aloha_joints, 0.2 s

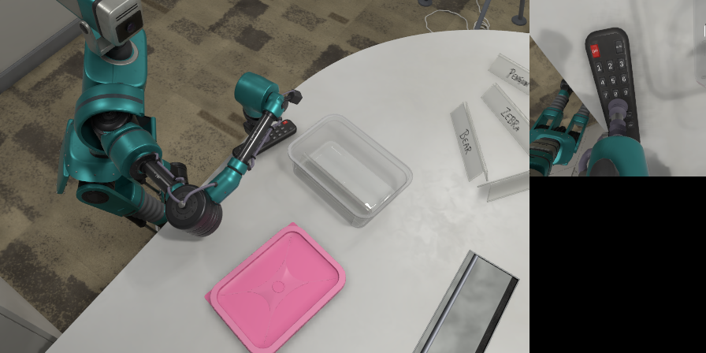R joints 114 62 -71 108 -86 103 17, 388 -224 17, 13 4 -99, 50 -87 3, 0. Torso joints 432. Camera 300 -899 950, 6 52 -85, 99 -14 -1
[1.993, 1.086, -1.247, 1.888, -1.495, 1.797, 0.289, 0.00, 0.432]

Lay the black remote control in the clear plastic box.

[2.031, 1.075, -1.228, 1.880, -1.497, 1.832, 0.317, 0.00, 0.432]
